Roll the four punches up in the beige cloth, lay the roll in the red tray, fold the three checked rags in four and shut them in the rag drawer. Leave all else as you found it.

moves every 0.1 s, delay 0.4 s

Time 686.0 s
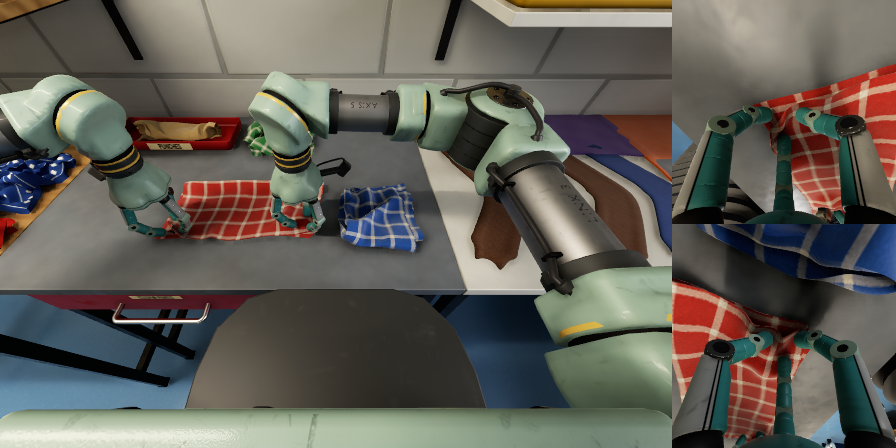C552 R484606337500600500478500403030t500476647i519511646m480512647e554550329 L416606335501600500482500598034t500525646i522488646m478487646e368544284 E500552

L500500498
Rt500495500i509505501m494503500 Lt500509500i504497500m492495500
Rm496502501 L500499498
Rt500503499i498498500m504498499 L500499498t500504501i498501500m497498501
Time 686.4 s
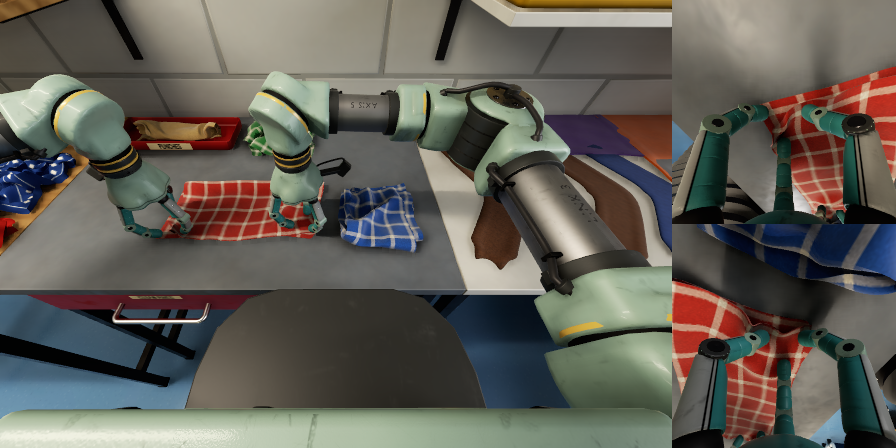C552 R484606337500600500478500403040t500471646i524514646m476514646e554550329 L416606335501600500482500598047t500533646i526486646m472484646e368544283 E500552

Rt500513496i485491495m516491495 L500500498t500492499i489506497m510506498
Rt500522492i474485488m527485487 Lt500480495i478513490m523513492
Rt500524489i471483483m529484483 Lt500471490i470518482m533519484
Rt500490504i510506505m489506505 Lt500479493i479512489m524513489
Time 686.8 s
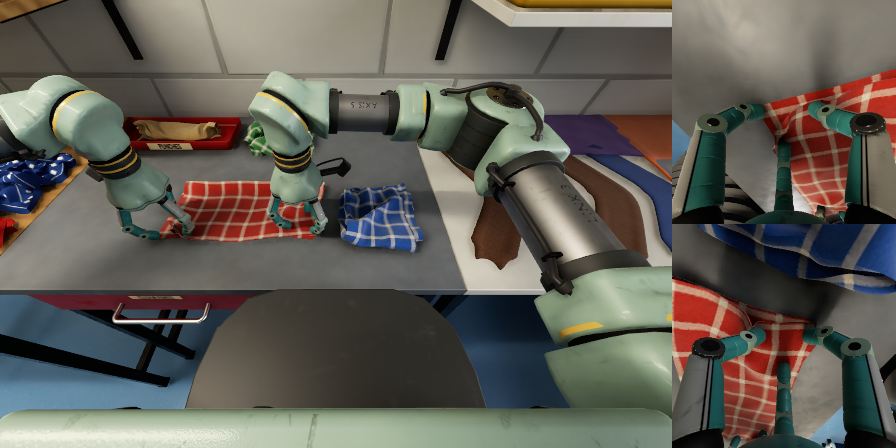C552 R484606337500600500478500403048t500468646i527516646m472516646e554550329 L415606334501600500482500598058t500540646i528484646m467481646e368544283 E500552

R501498499t500482508 Lt500512505i520488509m485491507
Lt500522508i529481512m476484510
Lt500521507i531480510m474483509
Rt500497500i504502501 Lt500511502i512492502m488493503
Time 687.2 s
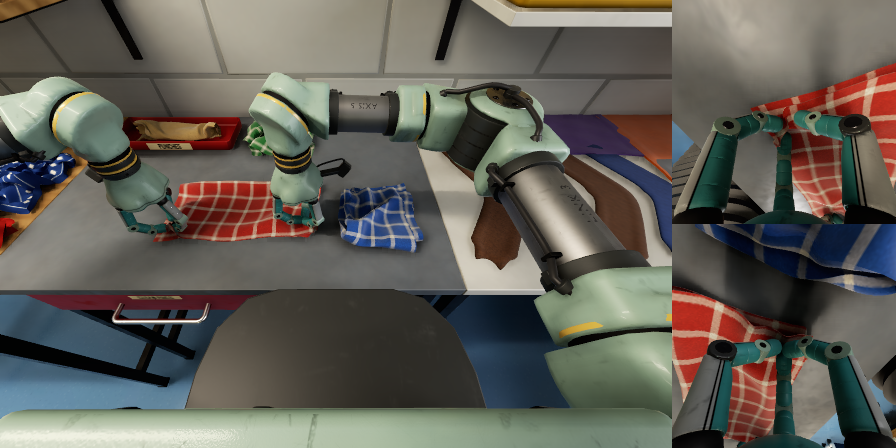C552 R484607337501600500478500402002t500488639i507503638m493503637e554550329 L415607334500600500482500598005t500515639i506499635m490496637e367544283 E500552

Rt500498499m499501500 Lm494496501
Rt500497499 Lt500503499i498501499
Rt500497500 Lt500502499i498502500
R501496499t500496500i501501500m498501500 L501497499i498502500
